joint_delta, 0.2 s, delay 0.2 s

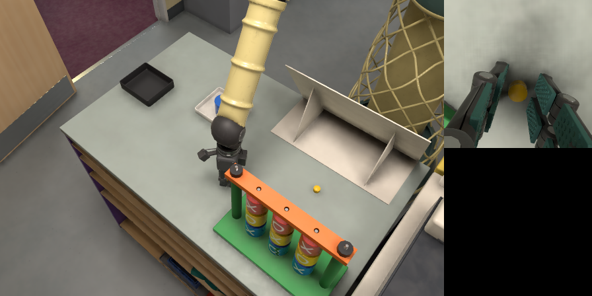R joints 102 16 8 67 -19 -37 72, 882 -366 20, 0 0 -100, -94 -33 0, 34. Torso joints 819. Camera 1402 -37 1045, -48 -32 -82, -52 85 -3

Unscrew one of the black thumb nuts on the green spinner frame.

R563490475539530482555512
